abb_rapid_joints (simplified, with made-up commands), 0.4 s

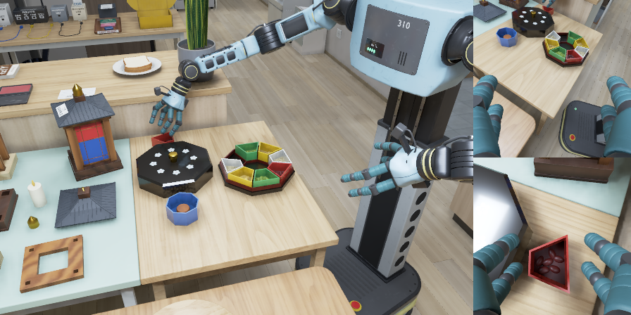R joints 31 52 -31 56 72 -44 70, 595 -514 888, 57 4 -82, 6 -100 0, 69, tips 19 -43 131, 19 42 131, -19 42 131, -19 -43 131. L joints 6 39 13 109 -81 98 -140, 422 235 1096, 11 -83 -54, -96 -22 15, 112, tips 19 66 131, 19 -66 131, -19 -66 131, -19 66 131. Torso joints 803. Base. Camera 1037 668 1611, -44 -69 -57, -84 54 0
T_ROB_R: MoveAbsJ [31.0,52.2,-31.2,55.9,72.0,-43.7,69.6], v10, fine, tool0;
T_ROB_R: g_MoveTo 68.6;
T_ROB_R: Set_thumb [18.6,-42.7,131.2];
T_ROB_R: Set_index [18.6,42.1,131.3];
T_ROB_R: Set_middle [-18.6,42.4,131.0];
T_ROB_R: Set_ring [-18.6,-42.8,130.8];
T_ROB_L: MoveAbsJ [6.2,38.9,13.1,109.4,-81.4,97.9,-139.7], v10, fine, tool0;
T_ROB_L: g_MoveTo 111.7;
T_ROB_L: Set_thumb [18.6,66.1,131.0];
T_ROB_L: Set_index [18.6,-66.2,131.0];
T_ROB_L: Set_middle [-18.6,-66.2,131.0];
T_ROB_L: Set_ring [-18.6,66.2,131.0];
Set_torso [802.9];
Set_base [0.0,0.0,0.0];

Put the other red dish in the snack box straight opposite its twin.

T_ROB_R: MoveAbsJ [32.1,47.0,-31.2,47.7,73.0,-40.4,63.4], v100, fine, tool0;
T_ROB_R: g_MoveTo 69.1;
T_ROB_R: Set_thumb [18.6,-43.1,131.6];
T_ROB_R: Set_index [18.6,42.5,131.3];
T_ROB_R: Set_middle [-18.6,42.8,131.0];
T_ROB_R: Set_ring [-18.6,-42.4,130.9];
